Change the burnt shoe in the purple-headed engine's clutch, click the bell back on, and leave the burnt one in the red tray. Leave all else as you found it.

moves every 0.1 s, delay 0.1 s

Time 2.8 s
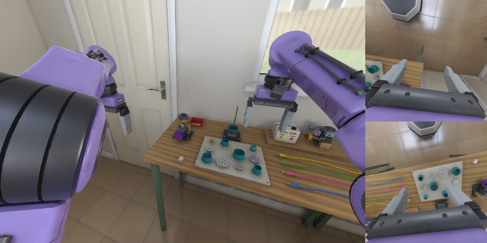C529 R566557344500600500406500535094e564536267 L441564351500600500406500535094e470516272 E520529

hold
E490508
E465527
E434551
E411569
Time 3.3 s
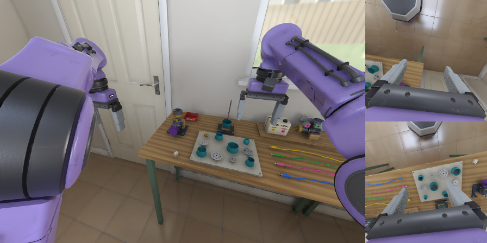C532 R557556349500600500404500528094e561535272 L432563346500600500404500528094e467515270 E516532

E407572
E426558
hold
hold
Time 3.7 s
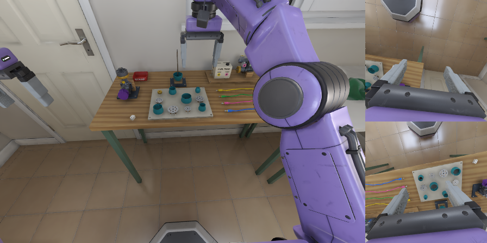C548 R511550364500600500400500492094e541529293 L394557318500600500400500492094e453509259 E495548

hold
hold
hold
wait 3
Le493495492
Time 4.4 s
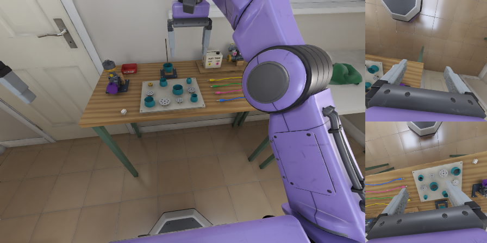C550 R505549365500600500401500488094e539528296 L391556314500600500401500488094e452508257 E493550

Le488492487
hold
hold
hold
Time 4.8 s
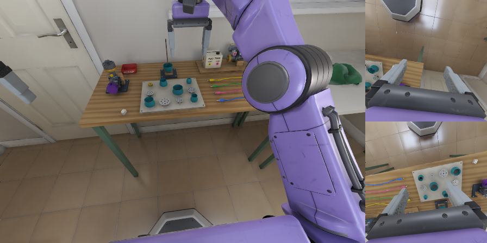C550 R505549365500600500401500488094e539528296 L391556314500600500401500488094e450506254 E493550

hold
hold
B506500505
B516500513
B527501523
